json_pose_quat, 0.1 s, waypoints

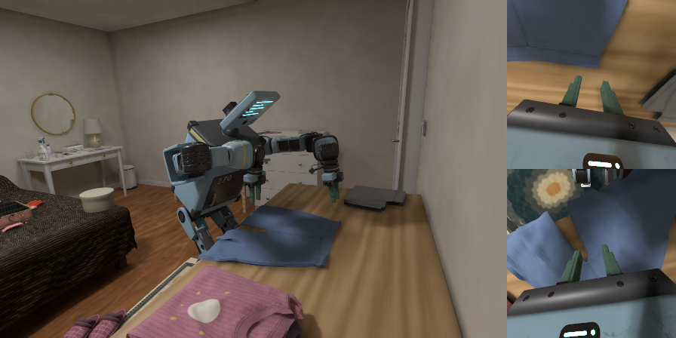R 353 -85 907, -4 0 -100, -15 99 0, 36. L 629 133 905, 16 3 -99, -13 99 1, 36. Base. Camera 1165 -955 1333, -66 71 -24, 74 68 -4
{"right": {"position": [0.353, -0.085, 0.907], "rotation": [0.018, 0.074, -0.997, -0.001], "gripper": 0.036}, "left": {"position": [0.629, 0.133, 0.905], "rotation": [0.081, -0.065, 0.995, 0.011], "gripper": 0.036}, "base": [0.000, 0.000, 0.000]}

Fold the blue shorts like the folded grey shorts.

{"right": {"position": [0.326, -0.007, 0.892], "rotation": [0.029, 0.106, -0.994, -0.001]}, "left": {"position": [0.625, 0.133, 0.889], "rotation": [0.085, -0.098, 0.991, 0.011]}}
